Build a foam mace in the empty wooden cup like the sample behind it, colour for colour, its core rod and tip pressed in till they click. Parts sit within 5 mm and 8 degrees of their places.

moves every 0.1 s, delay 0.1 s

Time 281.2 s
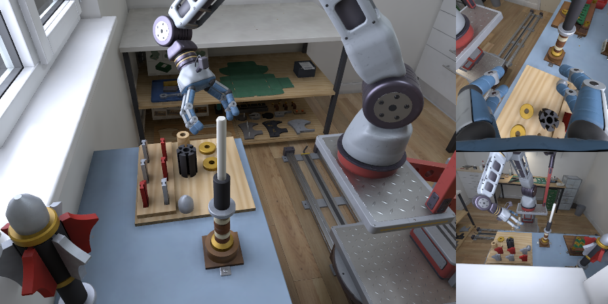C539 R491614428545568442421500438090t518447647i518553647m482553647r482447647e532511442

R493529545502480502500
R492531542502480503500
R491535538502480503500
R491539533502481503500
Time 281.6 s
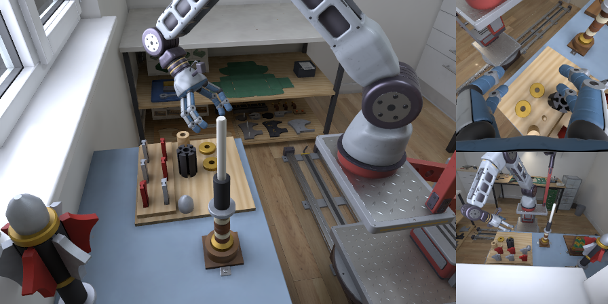C539 R488626448557571459441500419090t518447647i518553647m482553647r482447647e522522449

R492542525502484502500
R495539518501488502500
R497530509501493501500
R498519504501497501500
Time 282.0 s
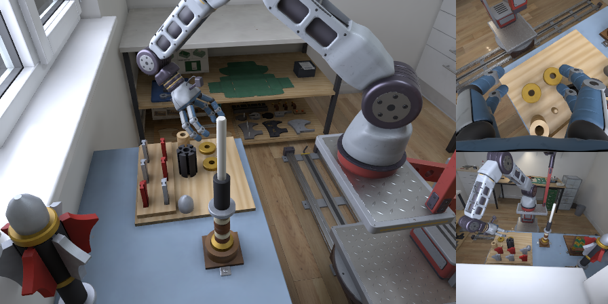C539 R486642460562574473461500408090t518447647i518553647m482553647r482447647e513534452

R499510500
hold
hold
hold
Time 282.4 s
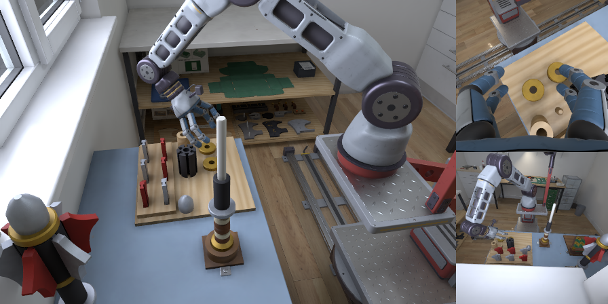C539 R485647461562574476464500407090t518447647i518553647m482553647r482447647e511537453

hold
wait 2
R500508499t500504500i500497500m500497500r500503500
R500516499t500507500i500494500m500493500r500506500
R500522499t500510500i500491500m500490500r500510500
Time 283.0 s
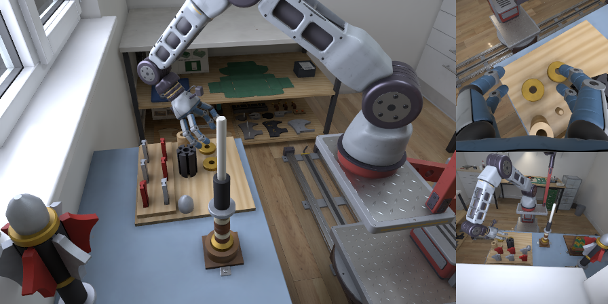C539 R485649461562574476464500407086t518449647i518551647m482551647r482449647e511537453

R500523499t500509500i500489500m500489500r500511500
R500520499t500507500i500488500m500489500r500511500
R501514500t500505500i500490500m500495500r500510500
R500507500i500495500m500495500r500505500
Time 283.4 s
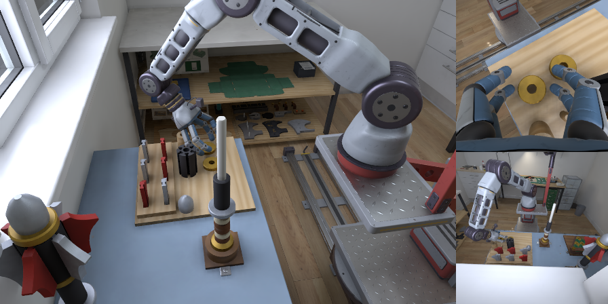C539 R485658460562574476464500407063t518460647i518539647m482539647r482461647e508543454

R500503500t500504500i500496500m500496500r500504500
Rt500505500i500498500m500496500
Rt500503499i500494499m500495499r500506499
Rt500502499i500494499m500495499r500506499
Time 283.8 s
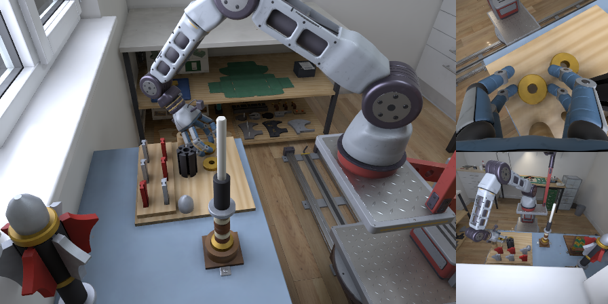C539 R485659460562574476464500407053t518465647i518534647m482535647r482465647e507544454

R500498500t500501500i500501500m500498500r500501500
R500494500
R500485500
R500477500i500501500m500498500
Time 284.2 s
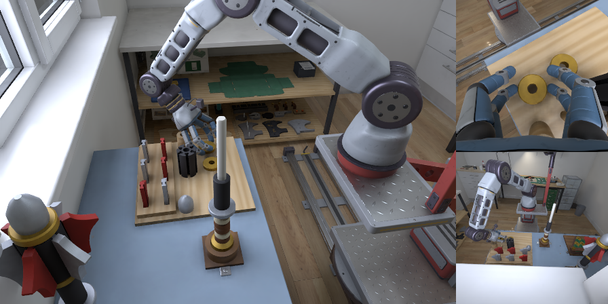C539 R485657460562574476464500407051t518466647i518533647m482535647r482466647e507543454

R500475500
R500479500m500498500
R500487500m500497500
hold
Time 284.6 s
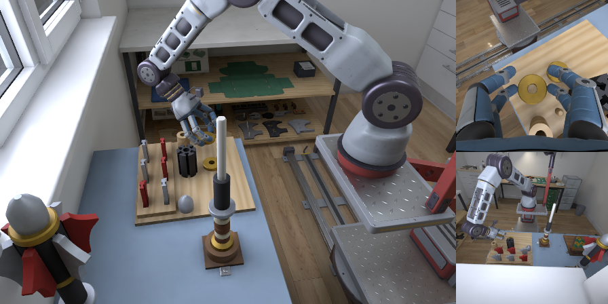C539 R485648460562575476463500407051t518466647i518533647m482535647r482466647e511537452

hold
Rr500502499
R500499500
R500494500
R500487498500501500500r500502500
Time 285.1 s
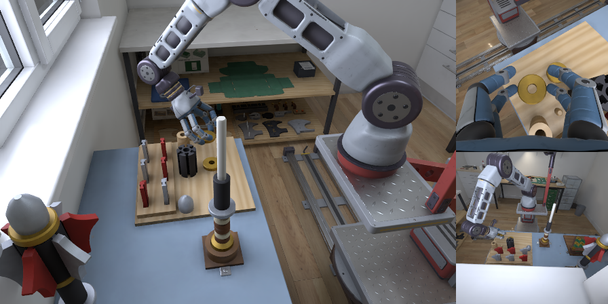C539 R485648460562574476463500407051t518466647i518533647m482534647r482466646e511537452

R501475493500504500500
R502464486500507500500m500498499
R504456478500510500500r500503500
R505454471500513500500
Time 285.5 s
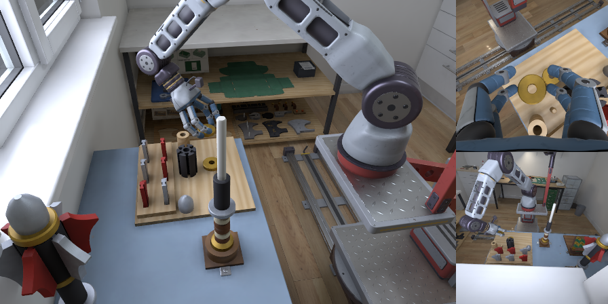C539 R486638457561575473459500409051t518466647i518533647m482534647r482466646e515530451

R506454467500516500500
R506456465500517500500m500498500
R506457463499517500500
R507458462499517500500
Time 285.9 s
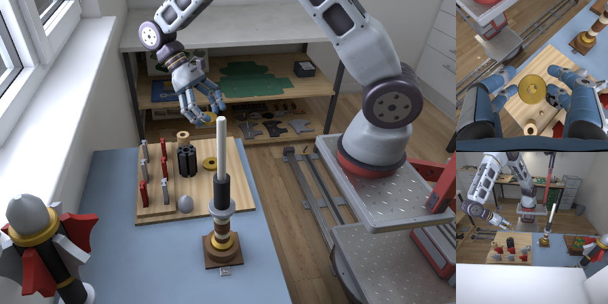C539 R488619444553575461440500420051t518466647i518533647m482534646r482466647e527516445

R507458462500518500500
R507459461500518499500
R506459461499518500500
R506459461499518500500
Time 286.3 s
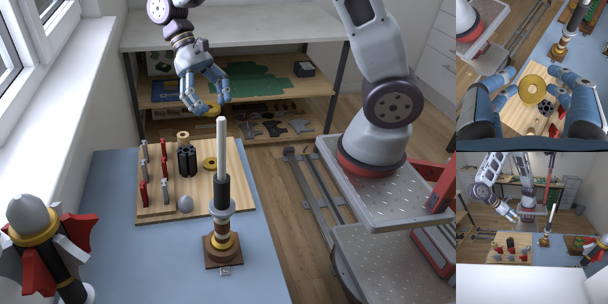C539 R490601427541575449422501438051t518466647i518533647m482534646r482467647e541503437

R507459460500517500500
R507460460500517500500
R507460460500518500500
R506461459499518500500
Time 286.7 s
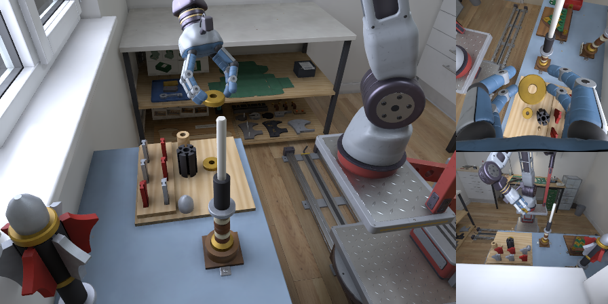C539 R493584410527576440409500459051t518466647i518533647m482534646r482467647e558494430

R506463456499517500500
R506466455500516500500m500498500
R506474457500513500500r500501500
R505482460499510500500
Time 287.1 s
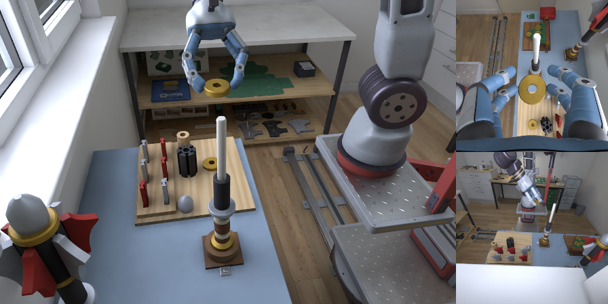C539 R495568391511576436401500483051t518466647i518533647m482534646r482467647e576489424

R503490470499506500500
R502496481
R500500491500501500500
hold
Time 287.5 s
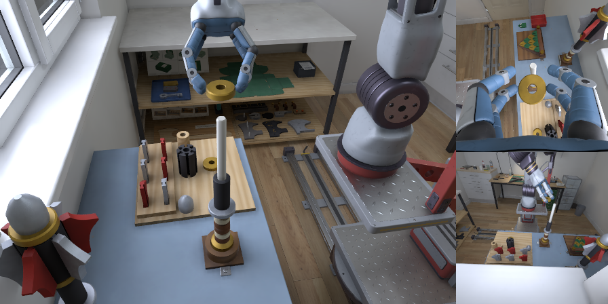C539 R496563378505576435400500493051t518466647i518533647m482533647r482467647e583488422

hold
hold
hold
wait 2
R501500489m500499500
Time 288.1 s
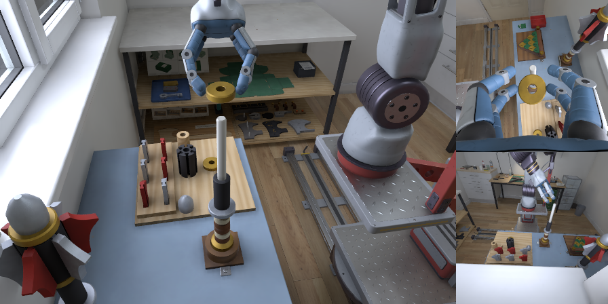C539 R496563377504576435400500494051t518466647i518533647m482533647r482467647e583488422

R501501477
R501502472
R501504476
R501505483
